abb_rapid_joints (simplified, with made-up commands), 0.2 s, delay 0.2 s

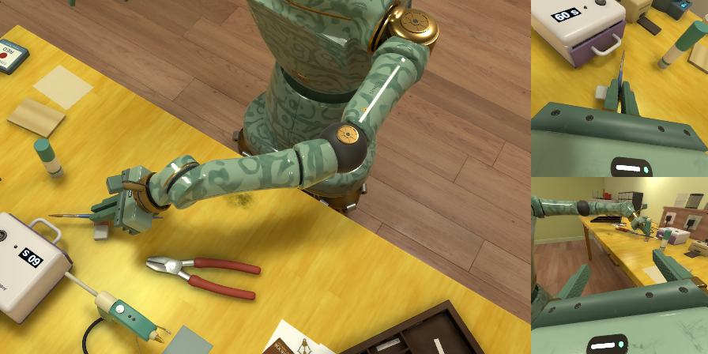R joints 7 50 53 116 -70 95 -96, 454 -372 111, 43 90 -7, 87 -40 29, 110. L joints 116 11 -85 53 -91 48 -31, 821 -38 39, 47 -66 -59, -81 -58 0, 7. Torso joints 57. Camera 1050 459 984, -44 -27 -86, -58 81 4
T_ROB_R: MoveAbsJ [6.5,50.1,53.4,116.1,-70.4,95.0,-96.4], v10, fine, tool0;
T_ROB_R: g_MoveTo 110.0;
T_ROB_L: MoveAbsJ [116.2,10.6,-84.8,52.9,-90.7,48.3,-31.2], v10, fine, tool0;
T_ROB_L: g_MoveTo 7.3;
Set_torso [57.1];

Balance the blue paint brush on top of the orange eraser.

T_ROB_L: MoveAbsJ [115.4,11.4,-84.8,53.9,-91.0,47.2,-31.0], v40, fine, tool0;
T_ROB_L: g_MoveTo 6.2;
